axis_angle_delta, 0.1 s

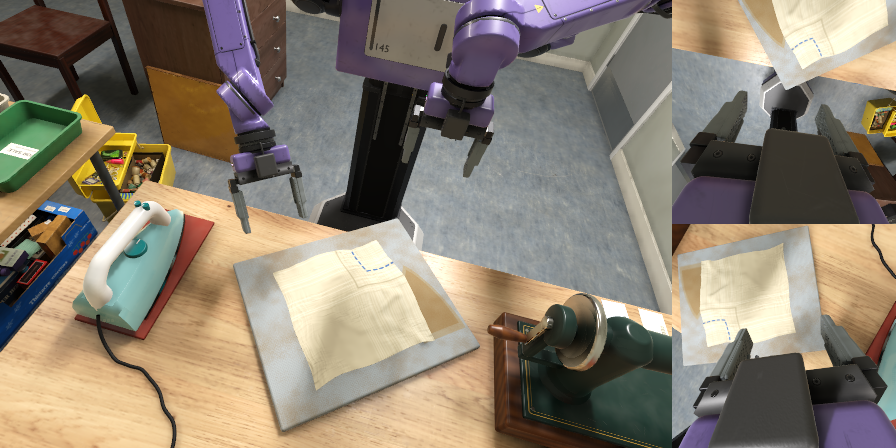R 597 -155 930, 50 40 -77, 62 -78 0, 94. L 480 97 1047, 0 0 -100, 0 -100 0, 94. Camera 1010 14 1464, -63 -9 -77, -25 97 9

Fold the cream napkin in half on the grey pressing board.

right position: 0.0 0.0 -0.1; gripper: 6.0
left position: 0.1 0.0 -0.3; rotation: 0.27 -0.77 0.58 0.9; gripper: 6.0
